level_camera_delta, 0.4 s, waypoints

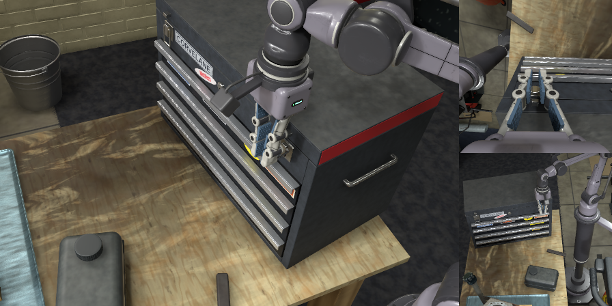R 87 531 509, -2 100 -1, -57 0 82, 11. Camera 821, 5 73 68, 100 -7 0

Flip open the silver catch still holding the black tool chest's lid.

R515527511515500477500
